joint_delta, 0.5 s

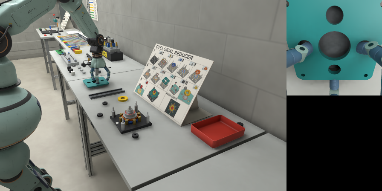R joints -18 54 85 -2 36 -26, 538 178 821, 0 0 -100, 70 71 0, 75, tips 0 -45 146, 39 22 146, -40 23 146. Torso joints 318. Base. Camera -131 -946 1305, 62 67 -42, 73 -68 0

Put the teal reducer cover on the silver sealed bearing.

R569422607507469426485t500513498i483491496m518490496 B500500500
